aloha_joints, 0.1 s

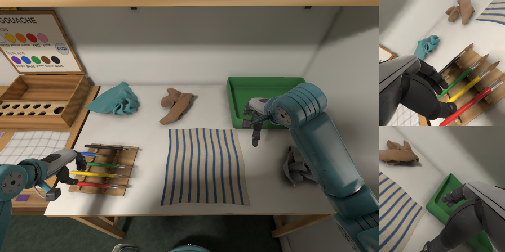R joints 27 23 -25 122 15 -98 33, 467 -189 211, 0 0 -100, 100 0 0, 96, tips 15 -12 123, 21 106 124, 4 106 125. L joints -15 24 16 129 30 -75 -1, 354 343 119, -1 0 -100, -100 8 1, 28, tips 16 -25 125, 21 -68 126, 4 -68 125. Torso joints 381. Base. Head 0 52. Camera 120 0 651, 62 0 -78, 0 -100 0
[-0.256, 0.419, 0.271, 2.243, 0.527, -1.314, -0.016, 0.30, 0.016, -0.025, 0.125, 0.021, -0.068, 0.126, 0.004, -0.068, 0.125, 0.472, 0.409, -0.432, 2.131, 0.254, -1.718, 0.573, 1.00, 0.015, -0.012, 0.123, 0.021, 0.106, 0.124, 0.004, 0.106, 0.125, 0.381, 0.000, 0.000, 0.000, 0.000, 0.901]

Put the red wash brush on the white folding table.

[-0.269, 0.406, 0.258, 2.211, 0.512, -1.269, -0.032, 0.24, 0.016, -0.027, 0.125, 0.021, -0.066, 0.126, 0.004, -0.066, 0.125, 0.472, 0.409, -0.432, 2.131, 0.254, -1.718, 0.573, 1.00, 0.015, -0.012, 0.123, 0.021, 0.106, 0.124, 0.004, 0.106, 0.125, 0.381, 0.000, 0.000, 0.000, 0.000, 0.901]
